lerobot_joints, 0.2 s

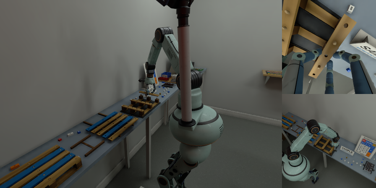R joints 33 35 104 10 37 49, 408 -262 888, 1 4 -100, 2 -100 -4, 29, tips 0 -29 147, 14 12 144, -16 12 144. Torso joints 291. Base. Camera -295 964 1433, 51 -78 -37, -84 -54 -2
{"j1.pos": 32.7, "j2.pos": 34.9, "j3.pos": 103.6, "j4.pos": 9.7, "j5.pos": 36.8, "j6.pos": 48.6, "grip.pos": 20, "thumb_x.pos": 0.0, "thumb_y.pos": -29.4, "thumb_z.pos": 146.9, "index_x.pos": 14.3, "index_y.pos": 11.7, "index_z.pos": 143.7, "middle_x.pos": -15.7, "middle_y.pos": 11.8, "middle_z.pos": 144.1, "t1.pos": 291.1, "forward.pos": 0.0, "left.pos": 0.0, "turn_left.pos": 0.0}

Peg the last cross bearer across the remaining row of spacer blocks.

{"j1.pos": 32.7, "j2.pos": 35.3, "j3.pos": 103.4, "j4.pos": 9.8, "j5.pos": 36.8, "j6.pos": 48.5, "grip.pos": 10, "thumb_x.pos": 0.0, "thumb_y.pos": -18.8, "thumb_z.pos": 143.5, "index_x.pos": 14.1, "index_y.pos": 5.5, "index_z.pos": 142.6, "middle_x.pos": -14.4, "middle_y.pos": 5.3, "middle_z.pos": 142.1, "t1.pos": 291.1, "forward.pos": 0.0, "left.pos": -0.1, "turn_left.pos": 0.0}
